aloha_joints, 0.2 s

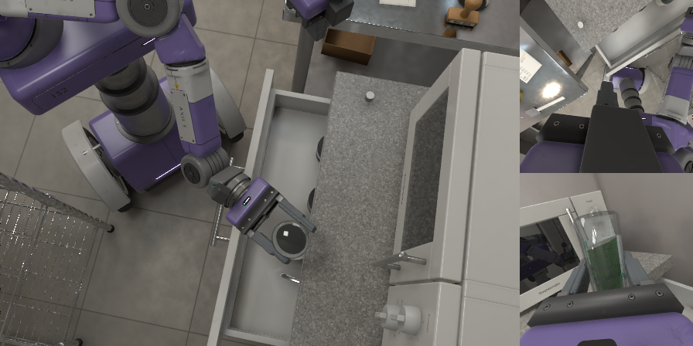R joints -59 108 -56 87 44 -64 -139, 631 91 231, 96 25 16, 27 -95 -18, 60. L joints 10 8 0 113 -23 59 3, 377 295 371, 0 0 -100, 0 -100 0, 0. Torso joints 280. Camera 675 -11 1040, -22 14 -97, 56 83 0
[0.169, 0.132, 0.003, 1.966, -0.408, 1.024, 0.046, 0.00, -1.037, 1.889, -0.978, 1.516, 0.761, -1.120, -2.424, 0.64, 0.280]

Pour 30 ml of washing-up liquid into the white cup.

[0.169, 0.131, 0.003, 1.968, -0.408, 1.023, 0.046, 0.00, -1.038, 1.888, -0.979, 1.517, 0.762, -1.121, -2.423, 0.53, 0.280]
